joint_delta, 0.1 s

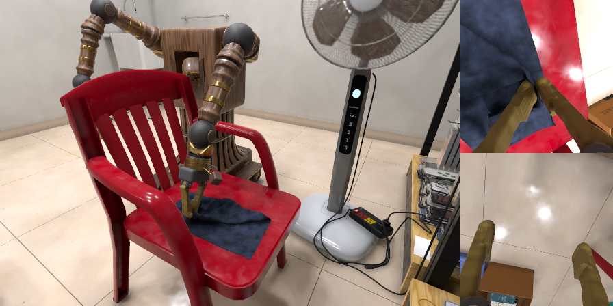R joints 121 1 1 96 -2 -24 2, 475 -239 452, 0 0 -100, 0 100 0, 100. L joints 103 28 12 67 -34 -17 -87, 599 410 404, 36 3 -93, 93 -1 36, 2. Torso joints 18. Camera 987 797 826, -75 -50 -42, -56 83 0

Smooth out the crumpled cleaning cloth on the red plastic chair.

L465498523458504489489498
